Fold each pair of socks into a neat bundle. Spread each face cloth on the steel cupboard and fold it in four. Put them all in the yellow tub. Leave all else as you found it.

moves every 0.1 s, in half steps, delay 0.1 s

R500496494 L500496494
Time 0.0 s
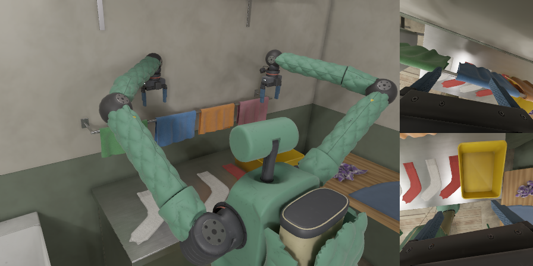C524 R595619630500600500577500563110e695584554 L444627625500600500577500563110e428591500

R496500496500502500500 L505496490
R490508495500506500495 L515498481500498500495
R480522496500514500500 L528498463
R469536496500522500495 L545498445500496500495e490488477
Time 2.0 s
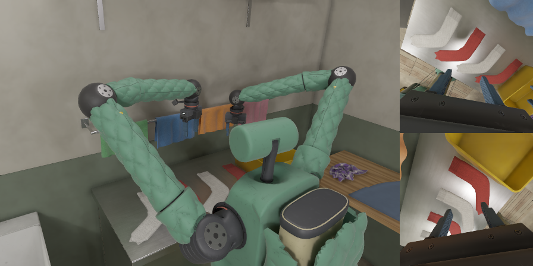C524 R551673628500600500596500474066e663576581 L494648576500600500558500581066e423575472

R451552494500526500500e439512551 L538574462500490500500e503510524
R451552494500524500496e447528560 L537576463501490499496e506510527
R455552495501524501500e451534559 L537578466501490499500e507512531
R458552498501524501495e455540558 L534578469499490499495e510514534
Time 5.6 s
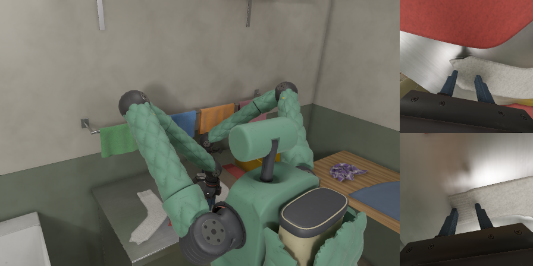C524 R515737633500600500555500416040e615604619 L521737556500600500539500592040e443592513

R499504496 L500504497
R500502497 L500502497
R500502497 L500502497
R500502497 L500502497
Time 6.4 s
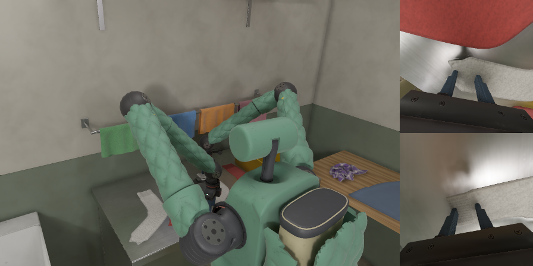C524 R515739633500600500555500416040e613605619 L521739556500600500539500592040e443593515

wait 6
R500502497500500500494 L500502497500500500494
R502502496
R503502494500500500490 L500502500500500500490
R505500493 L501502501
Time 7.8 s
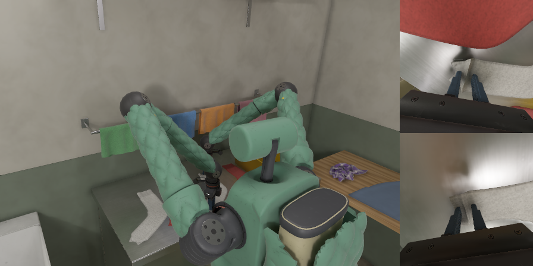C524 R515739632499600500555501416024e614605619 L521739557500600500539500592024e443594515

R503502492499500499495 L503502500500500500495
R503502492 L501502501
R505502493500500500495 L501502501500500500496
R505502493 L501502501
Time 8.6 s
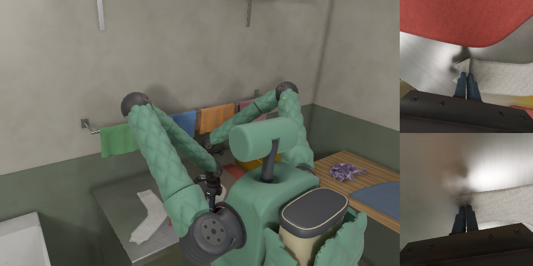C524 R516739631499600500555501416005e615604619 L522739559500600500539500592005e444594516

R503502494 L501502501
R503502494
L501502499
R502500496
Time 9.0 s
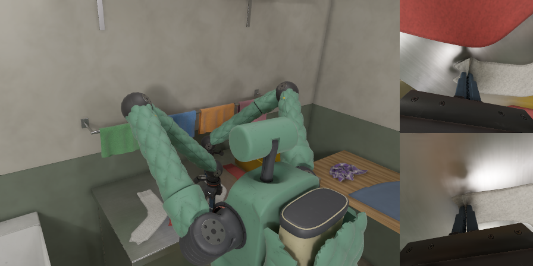C524 R517739630499600500555501416005e615604619 L522739559500600500539500592003e444595516

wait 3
R503492497 L503494497
R506480497 L504482499
R507462496 L509462498
R510446496500500497500 L510446496
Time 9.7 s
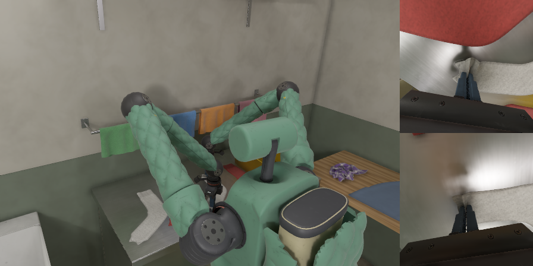C524 R517738630499600500555500416004e617603618 L522738560500600500539500592003e444594516

R509434495 L509438495
R506430495 L507432493e490478474
R505432493 L506434492500498500500e491478473
R505434490 L506434489
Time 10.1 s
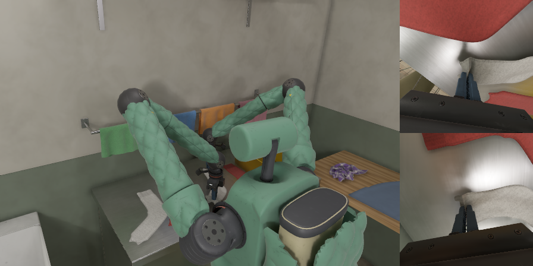C524 R519724630501600500555500416004e624597613 L525724559500600500539500592003e442586508

R505436487 L506436486
R506434486 L506434486
R506436483 L506436483
R505442482 L505442482e491486476
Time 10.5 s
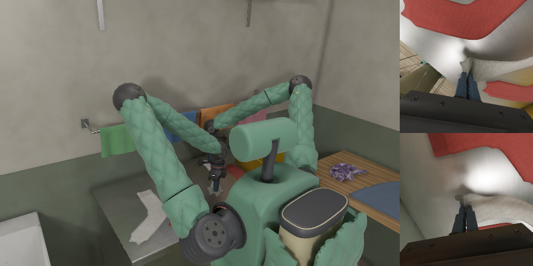C524 R521710628500600500555500416004e630592609 L526710557500600500539500592003e440580500

R503456486 L503458486
R502470490 L502472490
R500486494 L500486494
hold
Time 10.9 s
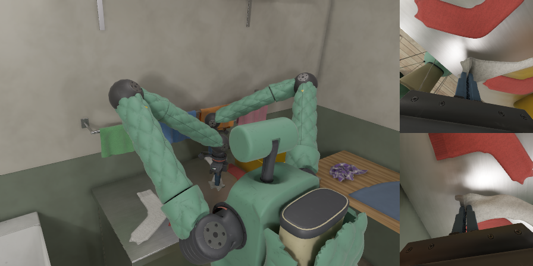C524 R521702625500600500555500416004e633590607 L527703555500600500539500592003e439578496

hold
R500496497
hold
R500494494
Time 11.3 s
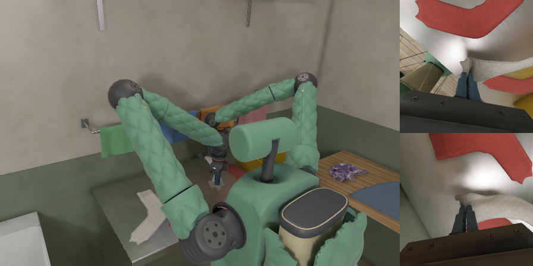C524 R521702626501600500555500416004e633590607 L527702555500600500539500592003e439577496

L502498496
hold
hold
hold
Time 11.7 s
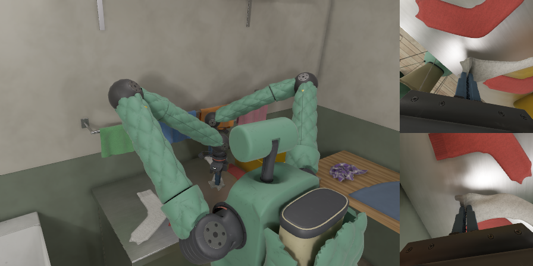C524 R521702625501600500555500416004e633589607 L527702555500600500539500592003e439577496

hold
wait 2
B500504500
B500513500
B500524500
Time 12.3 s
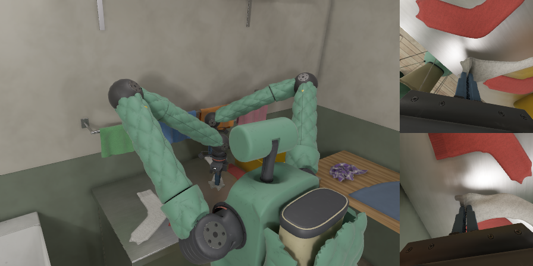C524 R520702624500600500555500416004e631589605 L526702554500600500539500592003e437577494

B500536500
B499546501
L495496491 B499554501
B499560501
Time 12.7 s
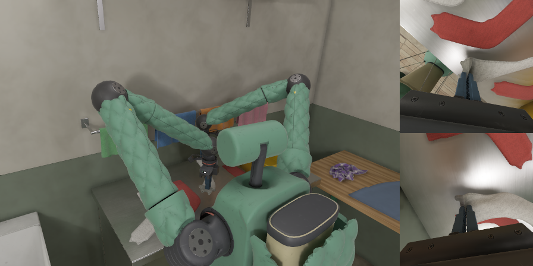C524 R504702612501600500555499416004e615589593 L510702541500600500538500592003e422577481

B499564501
B499567502
B499566502
B499565501
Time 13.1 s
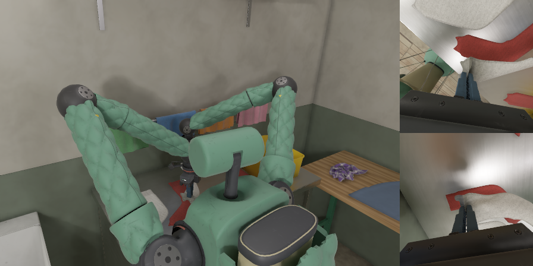C524 R486702597501600500555500417004e600588579 L492702526500600500538500592003e407576467

B499560501
B500552501
B500543501
B500532501
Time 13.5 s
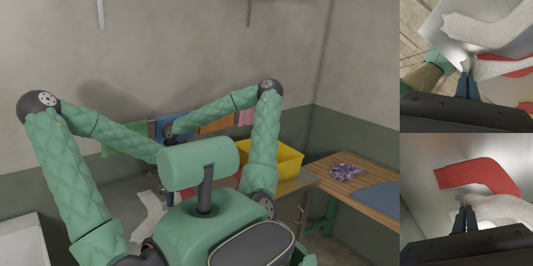C524 R467701579501600500555500417004e581588563 L472702509500600500538499592003e387576450

B500520500
B500509500
hold
hold
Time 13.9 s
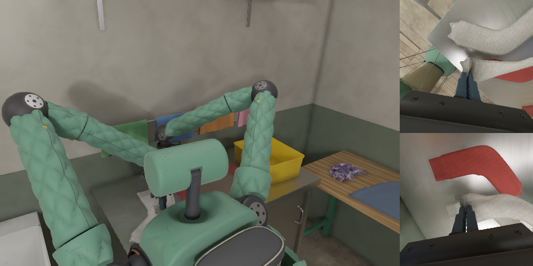C524 R461702576501600500556500417004e574589557 L467702505500600500538500593003e381576444

hold
hold
hold
hold
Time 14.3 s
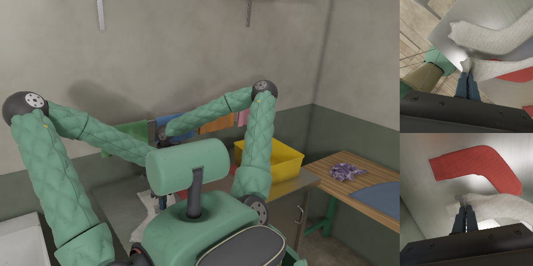C524 R461702575501600500556500417004e573588556 L467702505500600500538500593003e380576443

hold
hold
hold
hold
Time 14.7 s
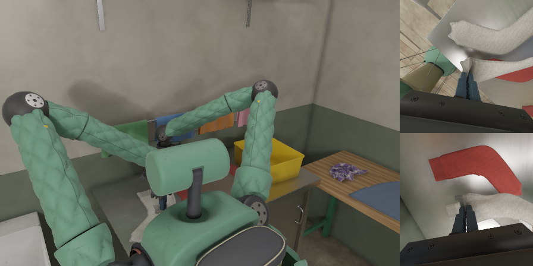C524 R461702576501600500555500417004e574588557 L467702505500600500538500593003e380576444

R502498496
hold
R500502497 L497504497
R496510498 L497510500
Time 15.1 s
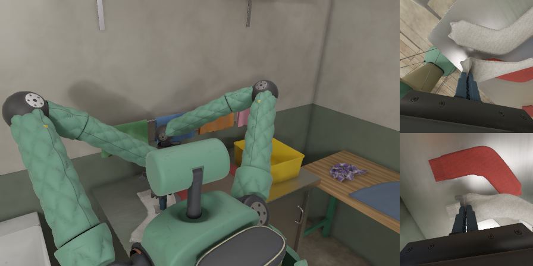C524 R462702576501600500555500417004e574588556 L467702505500600500538500593003e380576444

R493522501 L494522503
R491534505 L491534505
R488542505e469544537 L486542505500502500500
R486544505e476564547 L483544505
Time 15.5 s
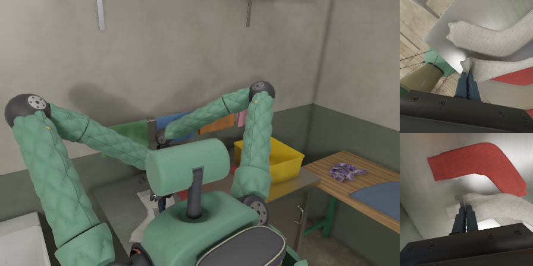C524 R460707577501600500555500417004e571589558 L466708506500600500538500592003e380578446

R484542504501502501500e476564547 L481544504
R481542504 L481542504
R479542501 L477542502
R476542500 L475540499
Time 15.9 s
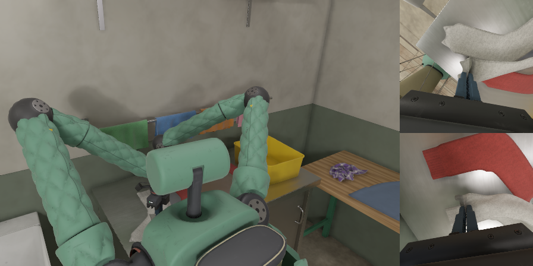C524 R456718578500600500555500416004e565598565 L461718508500600500539500592003e378584451

R473540498 L470538497e488540525
R469536496 L469538496
R466534496 L466536496
R463532496 L465532494
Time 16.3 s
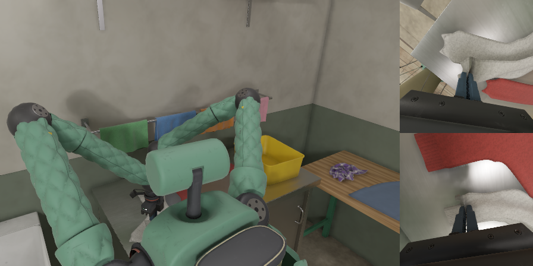C524 R449727578500600500555500416004e555600568 L454727508500600500539500592003e375588452

R463532493 L465532494
R463530493 L465532494
R463530493 L465532494
R466530493 L466532493e482536516
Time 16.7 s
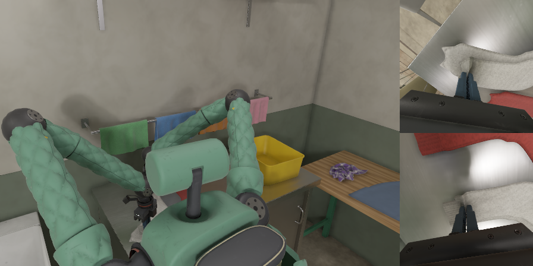C524 R443733578500600500555500416004e547602569 L448733507500600500539500592003e371591451

R472524496 L473526495
R480516496 L480516496
R490506495 L490508495
R496502496 L496502496
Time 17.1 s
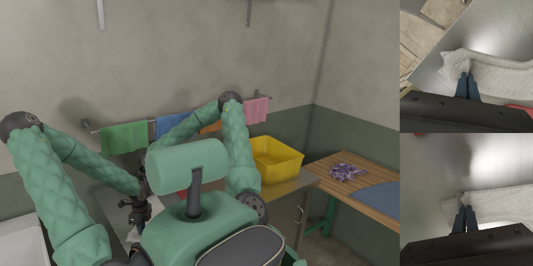C524 R437738577500600500555500416005e539605570 L442738506500600500539500592003e369594451

L500500497
hold
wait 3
L500502497
hold
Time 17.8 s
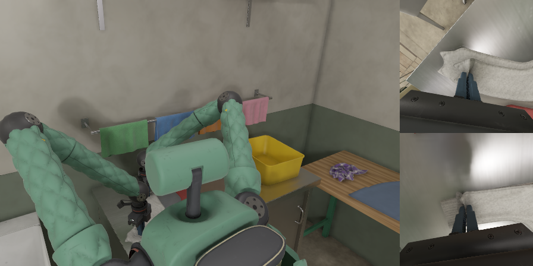C524 R437738577500600500555500416005e539605570 L442738507500600500539500592003e369594451

hold
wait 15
R500492497 L500492497
R503480497 L503480497500502500500
R506464497 L507464499
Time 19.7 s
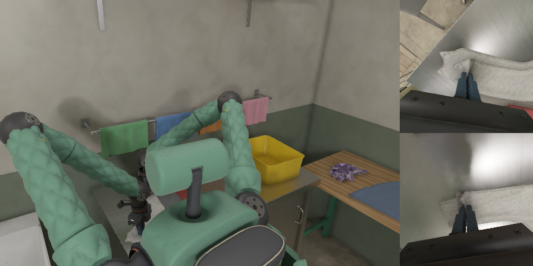C524 R437737577500600500555500416005e539604570 L442738507500600500539500592003e368594451

R510450496 L511450498
R513442496499502501500 L516444496e503492494
R519440496 L521442497e506492497
R526442498 L527442500
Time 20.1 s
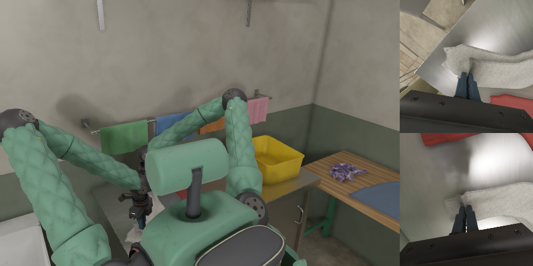C524 R439728577500600500554500416004e545600568 L444728507500600500540500592003e369589446

R527444500 L530444500
R533448500e538510503 L533448500
R533452497 L531454498
R516474496
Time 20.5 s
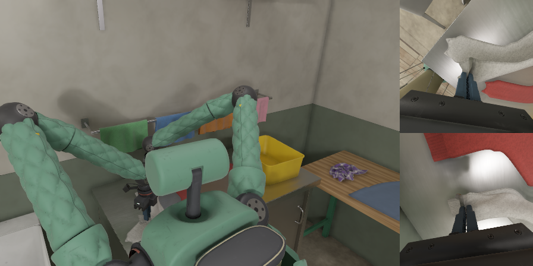C524 R445717578500600500554500416004e556597565 L450716507500600500540500592003e371584443

R493498495 L495500494
R472522496 L472522496500500500500
R461536496 L461538496
R458546493 L458546496e481540523
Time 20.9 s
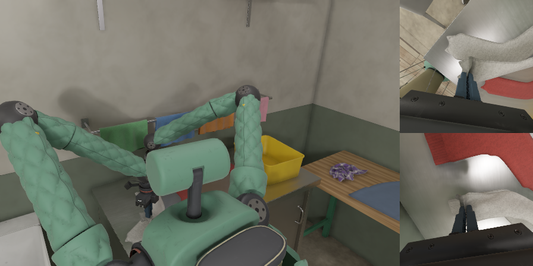C524 R445715578499600500554500416004e556596565 L450715507500600500540500592003e370584442

R461546493 L462546494
R469548496 L468548494
R476552495e456566535 L476554495
R482556495e471584543 L483558497
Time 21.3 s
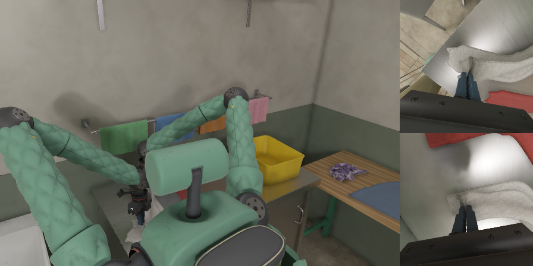C524 R437725577500600499554500416004e544600568 L442725507500600500540500592003e367588443

R489554497e474578537 L487554498
R493540498e474554524 L493540495
R496524496 L497524494
R499508493 L497510494
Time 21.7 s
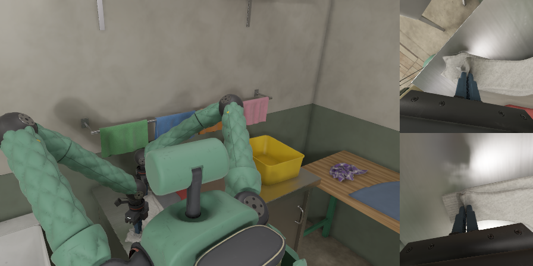C524 R434737577500600499554500416005e540610573 L439737507500600500540500592003e366594449

hold
R499500496 L500500497
hold
hold
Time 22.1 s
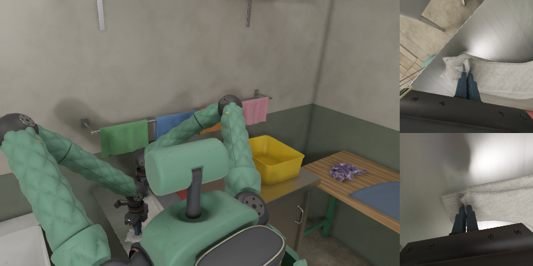C524 R434738577500600500554500416005e540610573 L439738506500600500540500592003e366594449

hold
hold
hold
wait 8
R499498499500500500504 L500500494500500500510
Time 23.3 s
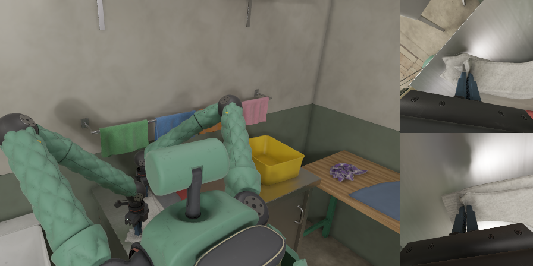C524 R434738577500600500554500416005e540610573 L439738506500600500540500592003e366594449

R497498503500500500509 L499500493500500500512
R496500504 L498500491
R496500501501500499507 L498500491501500501509
R496498501 L498500491
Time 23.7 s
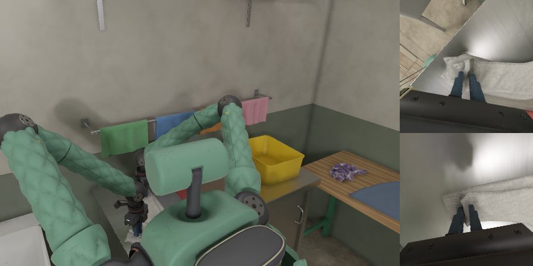C524 R433738578500600500554500416021e539610573 L438738505500600500540500592023e366594449

R497498503500500500508 L498500491500500500507
R497498503 L498500491
R496498504500500500506 L498500491500500500508
R494498503 L499500493
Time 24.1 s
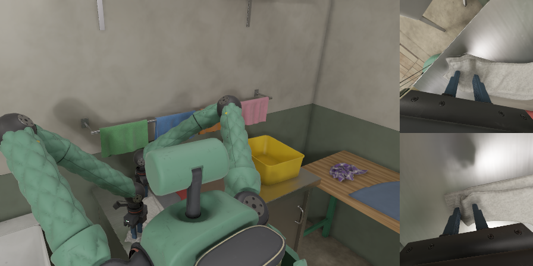C524 R433738579500600499554499416035e539611573 L438738504500600500540500592038e365594448

R496500501500500500508 L499500493500500500508
R497500500 L498500491
R497500503 L498500491
hold
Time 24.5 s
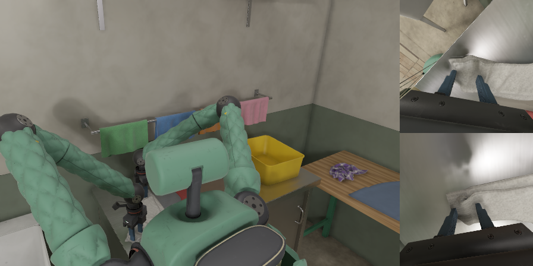C524 R432738580500600499554499416043e538611573 L437738503500600500540501592046e365594447

hold
R500498497 L500500497
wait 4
R499500496
R499502496
hold
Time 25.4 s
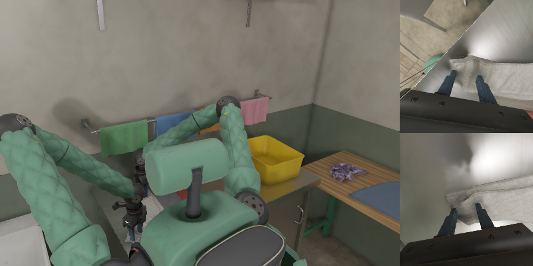C524 R432738580500600499554499416043e538611573 L437738503500600500540501592046e365594447

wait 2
L500502497
L500506497
L500508497
L500508497
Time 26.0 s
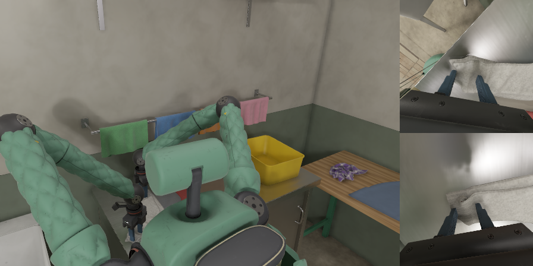C524 R432738580500600499554499416043e538611573 L437738503500600500540501592046e365594447

hold
hold
L499506496500500500500
hold
hold
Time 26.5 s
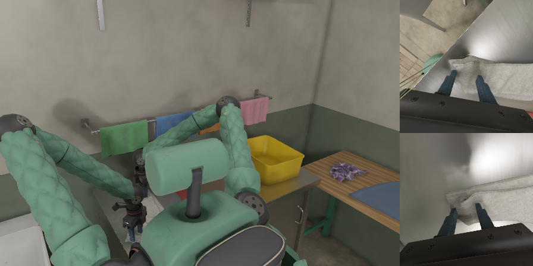C524 R432738580500600499554499416043e537611573 L437739503500600500540500592046e364595447

hold
L500504497499500501494
L501504499
L501506499500500500495
L501506499
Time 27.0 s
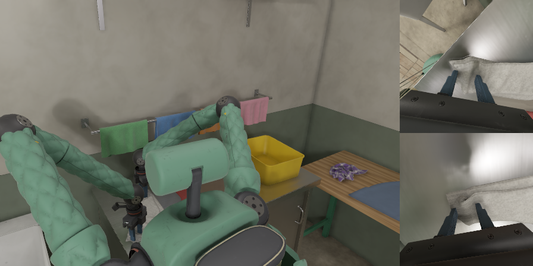C524 R432738580500600499554499416043e537611573 L438739503500600500540500592035e365595448

L501506499500500500495
L501504501
L501504501499500501495
L501506501
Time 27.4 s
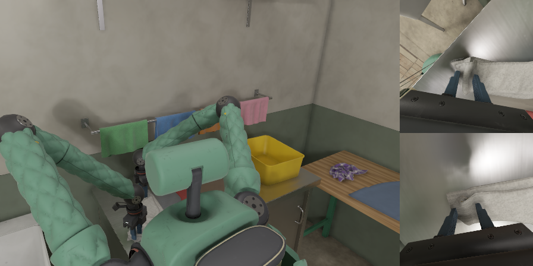C524 R432738580500600499554499416043e537611573 L438739504500600500540499592025e365595448

L501506499500500500494
L501506499
L501504499500500500495
L501504501
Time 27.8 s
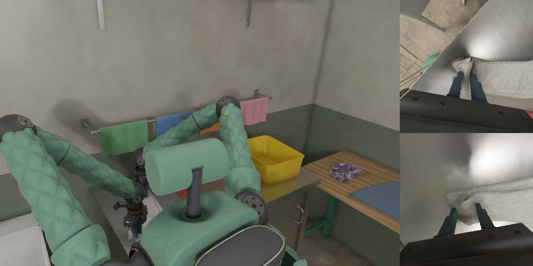C524 R432738580500600499554499416043e538611573 L438739505500600500540499592015e365595448

L501506501499500501495
hold
L501506499500500500497
L501506499
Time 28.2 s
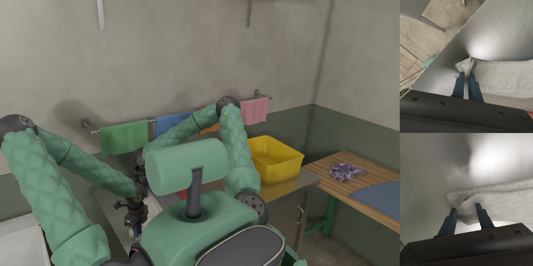C524 R432738580500600499554499416043e537611573 L438739505500600500540500592006e365595449

L503504500
L501506501
hold
L500504497
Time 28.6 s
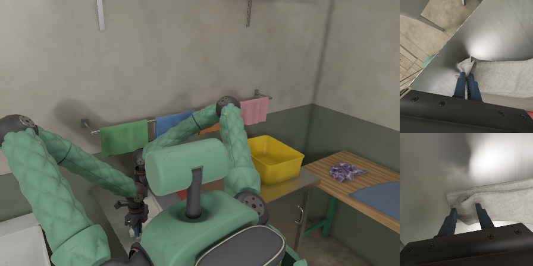C524 R432738580500600499554499416043e537611573 L439739506500600500540500592006e365596449

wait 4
R502490496 L500498500500498500500
R503478494503498500500 L500488503500496500500
R506458492 L498472510500494500500
R510442488 L498458515500490500500
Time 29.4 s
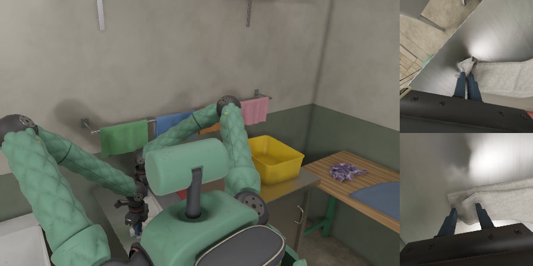C524 R432736580500600500555500416043e538610573 L439738507500600500539500592006e365595449

R522436485 L499452523500486500500
R537442487e544502500 L499456525501486501500
R548452493 L499464525501486501500
R555460498500500500503 L500470524500486500500e506510516
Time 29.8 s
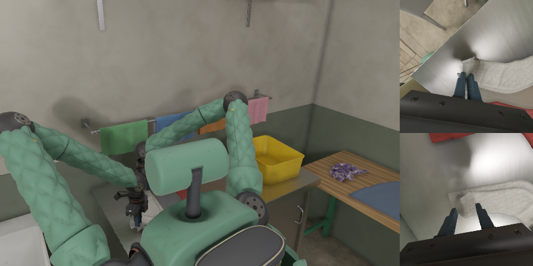C524 R437724578500600500555501416043e547604570 L438729512500600500531500595006e365592446

R559466499 L499474523500488500500
R564470501 L499478523500488500500
R565472500 L498480524500488500500
R565476500 L499482525500488500500
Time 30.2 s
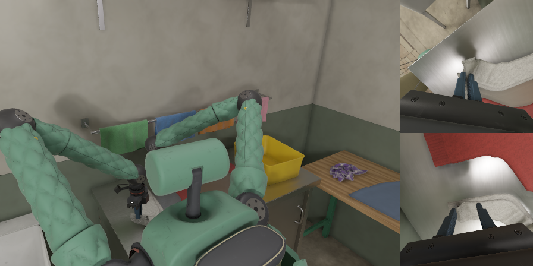C524 R449717579499600500555501416046e563602568 L438723517500600500522500598006e367589445

R565478500 L500484530503486500500
R569480498e564528498 L499486534503482500500
R568482500e561532498 L499486537500482500500
R568484500501500499503e560532497 L497488538500482500500
